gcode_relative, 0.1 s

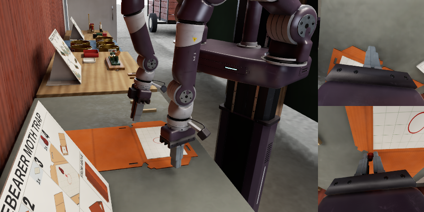R 292 -240 52, 19 -8 -98, 32 95 -1, 17. L 373 64 35, 0 0 -100, 99 -12 0, 0. Base. Camera 890 527 498, -63 -67 -38, -74 67 4

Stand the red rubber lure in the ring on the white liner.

T1 G91 G1 X0.9 Y13.6 Z-0.5 A0.0 B0.2 C4.2 S11.0
T2 G91 G1 X0.0 Y0.0 Z0.0 A0.0 B0.0 C0.0 S0.3
